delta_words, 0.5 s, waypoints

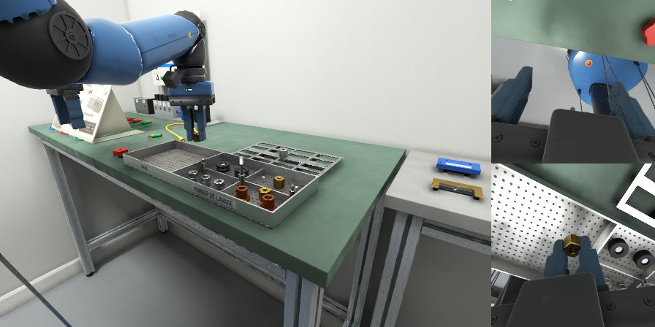R -122 148 580, 0 100 0, 100 0 -4, 18. L -479 126 667, 0 100 0, 77 0 -63, 94. Base. Camera 224, -1 36 93, 100 2 0

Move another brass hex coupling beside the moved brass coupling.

R right 141 up 5 near 116 ccw 21 close 18 L right 0 tipaway 0 B500500500
